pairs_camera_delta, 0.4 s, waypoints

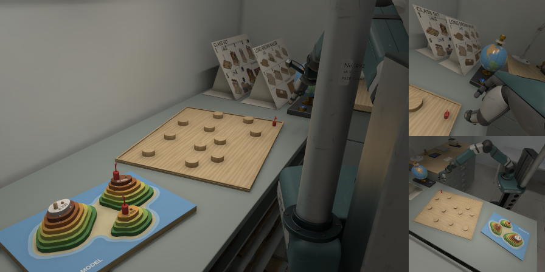R 342 -141 1360, -36 75 55, 48 -36 80, 21, tips 15 22 124, 15 72 126, 7 44 74. Base. Camera 541, 3 -91 -40

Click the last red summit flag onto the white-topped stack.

position x=-57 y=+52 z=+48 rotation rx=-1.5 ry=-6.4 rz=-7.1 thumb thumb_x=+0 thumb_y=+0 thumb_z=+0 index index_x=+0 index_y=+0 index_z=+0 middle middle_x=+0 middle_y=+0 middle_z=+0 | base forward=+0 left=+0 turn_left=+0.0
